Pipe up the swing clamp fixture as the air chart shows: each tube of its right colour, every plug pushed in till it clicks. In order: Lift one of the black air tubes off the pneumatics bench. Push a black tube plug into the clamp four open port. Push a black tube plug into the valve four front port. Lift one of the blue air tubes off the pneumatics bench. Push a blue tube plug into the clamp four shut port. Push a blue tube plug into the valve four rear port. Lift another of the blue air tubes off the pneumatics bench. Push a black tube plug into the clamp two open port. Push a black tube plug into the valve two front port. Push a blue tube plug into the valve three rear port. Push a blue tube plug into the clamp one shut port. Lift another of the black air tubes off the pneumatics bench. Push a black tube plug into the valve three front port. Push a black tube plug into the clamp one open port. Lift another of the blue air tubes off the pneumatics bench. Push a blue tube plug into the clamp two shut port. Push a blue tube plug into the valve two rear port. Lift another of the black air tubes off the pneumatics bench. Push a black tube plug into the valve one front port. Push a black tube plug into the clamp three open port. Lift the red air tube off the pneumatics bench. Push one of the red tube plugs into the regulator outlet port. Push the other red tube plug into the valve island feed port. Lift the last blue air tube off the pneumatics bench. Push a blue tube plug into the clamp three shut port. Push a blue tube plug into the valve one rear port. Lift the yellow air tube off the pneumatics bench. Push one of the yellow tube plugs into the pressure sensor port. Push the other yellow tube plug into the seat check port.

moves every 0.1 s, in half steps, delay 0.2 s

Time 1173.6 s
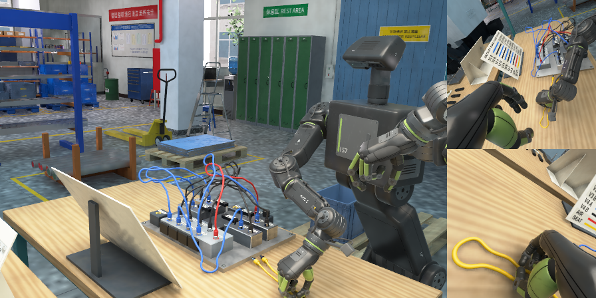C513 R549654487500600500407500464000t517536607i519551608m507544571r490540563l479539557e552592570 L583565459509597522593500464034t515477624i524429625m506429625r490459566l479461560e663556454

Rm500500497r500500497l500500498
Rm500500497r500500497l500500498
Rm500500497l500501498
R501496503m500500497r500501498l500501498
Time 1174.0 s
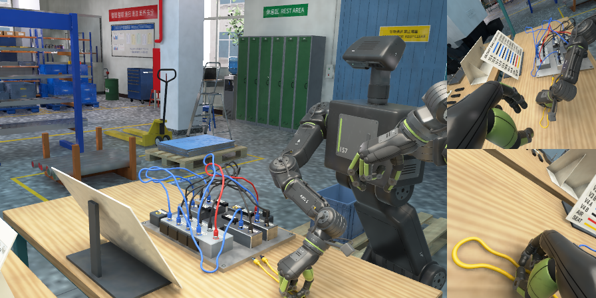C513 R549654487500600500407500464000t517536607i519551608m507544567r491540559l479540554e552592570 L583565459509597522593500464034t515477624i524429625m506429625r490459566l479461560e663556454

R501484503m500500497
R500470504m500501498r499501499l500501499
R500458506r499501499l500501499
R498452510499496502500m500501499
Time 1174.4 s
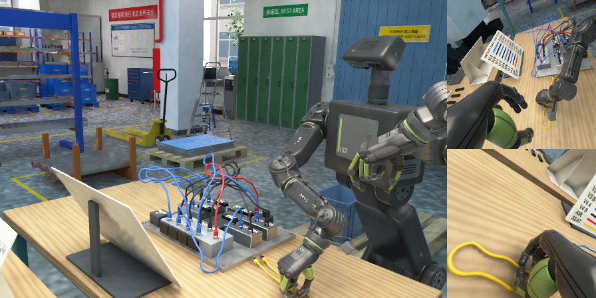C513 R549651487500600500407500464000t517536607i519551608m507544563r490541557l479541552e551591570 L583565459509597522593500464034t515477624i524429625m506429625r490459566l479461560e663556454

R498452512499492504500r500501499
R494454515498490506500r500501499
R496454516498488506500r500502499
R493454517498488506500e472476513
